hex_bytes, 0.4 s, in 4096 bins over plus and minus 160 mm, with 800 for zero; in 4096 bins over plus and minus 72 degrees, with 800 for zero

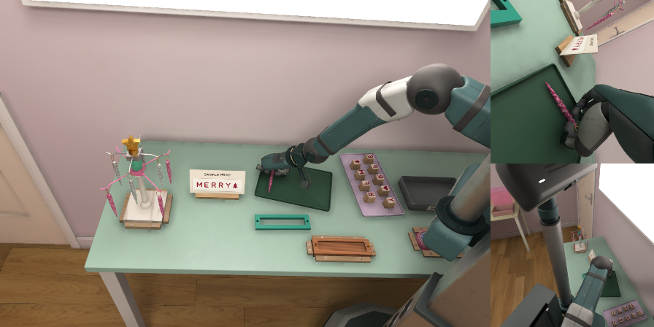R 144 868 791, 8 93 36, -98 0 22, 6, tips 18 32 107, 18 62 108, 6 43 74. Base. Camera 872, 4 72 69, 100 -6 0

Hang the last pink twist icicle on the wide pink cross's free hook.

8067FB80B800800800FFF7FF83F7FE8137BF7FE800800800800800800
